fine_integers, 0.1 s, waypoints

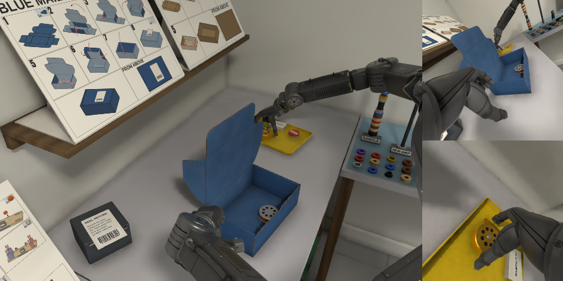R 515 -549 793, -1 0 -100, 93 -36 -1, 81, tips 12 -11 103, 20 89 104, 5 89 105, -9 34 55, -18 32 50. L 506 132 910, -11 -29 -95, -23 94 -26, 60, tips 13 -3 104, 18 -75 105, 3 -76 105, -11 -77 102, -23 -78 91. Base. Camera 359 652 1507, 25 -80 -54, -95 -30 0
51540,-54912,79258,-25886,-17697,50,8060,1236,-1068,10316,2029,8894,10438,529,8937,10512,-864,3350,5524,-1828,3249,5025,50567,13162,91045,3146,-29516,4240,6000,1268,-312,10449,1767,-7540,10501,345,-7604,10530,-1086,-7679,10171,-2333,-7753,9084,0,0,0

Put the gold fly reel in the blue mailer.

51601,-54915,78172,-25858,-17779,60,8060,1241,-1118,10260,2025,8890,10441,524,8969,10492,-870,3357,5526,-1804,3244,5031,50580,13175,91032,3210,-29519,4276,6056,1249,-435,10419,1768,-7583,10505,341,-7661,10527,-1065,-7751,10192,-2319,-7828,9093,5,-6,3
